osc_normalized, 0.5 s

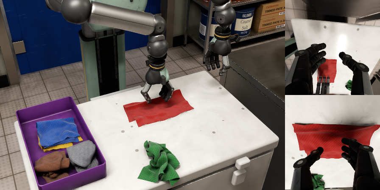R 488 11 909, -1 1 -100, -1 100 1, 49, tips 0 -35 145, 23 33 147, 0 33 147, -23 33 146. L 521 271 992, 0 1 -100, 100 -1 0, 35, tips 0 27 145, 23 -26 146, 0 -26 147, -23 -26 147. Base. Camera 1491 -527 1780, -72 34 -60, 43 90 0

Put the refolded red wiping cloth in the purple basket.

[0.002, 0.036, -0.154, 0.023, 0.001, -0.046, 0.20, 0.000, 0.000, 0.000, 0.000, 0.000, 0.000, 0.000, 0.000, 0.000, 0.000, 0.000, 0.000, 0.001, -0.001, 0.000, 0.000, 0.000, 0.000, 0.44, 0.000, 0.000, 0.000, 0.000, 0.000, 0.000, 0.000, 0.000, 0.000, 0.000, 0.000, 0.000, 0.000, 0.000, 0.000]
